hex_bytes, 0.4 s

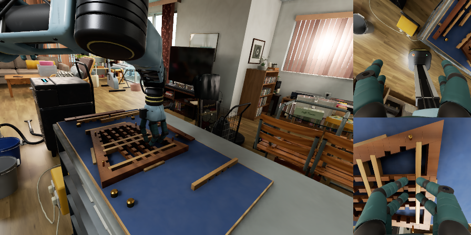R -60 299 555, 1 100 0, 67 -1 -74, 15, tips 19 -15 130, 19 16 131, -19 15 130, -19 -16 131. L -645 64 741, 0 100 0, 97 0 -25, 112, tips 19 66 131, 19 -66 131, -19 -66 131, -19 66 131. Base. Camera 372, 3 35 94, 100 -8 0

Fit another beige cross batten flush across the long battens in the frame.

5933F97D8800800800DA98007F480D8008008008008138048008008008017FC801800800800000800800800800800800800800800800800800800800800
